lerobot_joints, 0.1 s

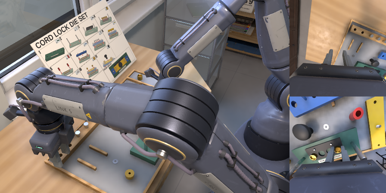R joints -28 35 -2 110 -24 47 60, 393 -50 52, 0 0 -100, -26 -97 0, 21. L joints 4 30 2 76 -22 75 18, 530 293 161, 0 0 -100, 24 -97 0, 32. Torso joints 425. Base. Camera 147 561 740, 35 -65 -67, -88 -47 0
{"right_j1.pos": -28.3, "right_j2.pos": 34.6, "right_j3.pos": -1.5, "right_j4.pos": 110.2, "right_j5.pos": -23.8, "right_j6.pos": 46.9, "right_j7.pos": 60.2, "right_grip.pos": 19, "left_j1.pos": 3.9, "left_j2.pos": 29.8, "left_j3.pos": 2.1, "left_j4.pos": 75.9, "left_j5.pos": -22.0, "left_j6.pos": 74.7, "left_j7.pos": 17.9, "left_grip.pos": 29, "t1.pos": 425.0, "forward.pos": 0.0, "left.pos": 0.0, "turn_left.pos": 0.0}

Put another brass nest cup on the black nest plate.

{"right_j1.pos": -28.3, "right_j2.pos": 34.7, "right_j3.pos": -1.5, "right_j4.pos": 110.2, "right_j5.pos": -23.9, "right_j6.pos": 46.8, "right_j7.pos": 60.3, "right_grip.pos": 29, "left_j1.pos": 3.9, "left_j2.pos": 29.8, "left_j3.pos": 2.1, "left_j4.pos": 75.9, "left_j5.pos": -22.0, "left_j6.pos": 74.7, "left_j7.pos": 17.9, "left_grip.pos": 29, "t1.pos": 424.9, "forward.pos": 0.1, "left.pos": 0.2, "turn_left.pos": 0.0}
